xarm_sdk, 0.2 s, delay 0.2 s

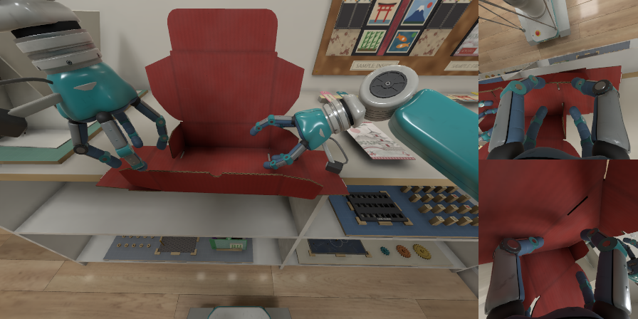R 448 -65 841, 10 81 -58, 0 59 81, 76, tips 0 -37 122, 51 0 123, 0 52 123, -60 0 122. L 364 168 897, 1 -13 -99, -51 85 -12, 57, tips 0 35 123, 35 0 123, 0 -35 124, -35 0 123. Base. Head 0 42. Camera 159 0 1064, 74 0 -67, 0 -100 0
right.set_servo_cartesian([447.7, -65.0, 841.4, 125.7, 3.5, 175.3])
right.set_gripper_position(512)
right.move_thumb(0.0, -37.3, 121.6)
right.move_index(51.2, 0.0, 123.3)
right.move_middle(0.0, 52.0, 123.5)
right.move_ring(-59.9, 0.0, 122.4)
left.set_servo_cartesian([364.4, 167.6, 896.7, -173.1, -3.5, -149.6])
left.set_gripper_position(381)
left.move_thumb(0.0, 35.3, 123.1)
left.move_index(34.8, 0.0, 123.5)
left.move_middle(0.0, -34.7, 123.5)
left.move_ring(-35.2, 0.0, 123.2)
base.move(0.0, 0.0, 0.0)
head.move(0.0, 41.9)

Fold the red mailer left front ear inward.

right.set_servo_cartesian([445.3, -64.9, 831.0, 125.6, 2.9, 175.3])
right.set_gripper_position(636)
right.move_thumb(0.0, -54.9, 122.9)
right.move_index(51.6, 0.0, 123.3)
right.move_middle(0.0, 51.8, 123.4)
right.move_ring(-52.1, 0.0, 123.5)
left.set_servo_cartesian([370.3, 162.6, 896.0, -180.5, 0.3, -152.8])
left.set_gripper_position(383)
left.move_thumb(0.0, 35.0, 123.1)
left.move_index(35.0, 0.0, 123.4)
left.move_middle(0.0, -35.1, 123.6)
left.move_ring(-35.4, 0.0, 123.2)
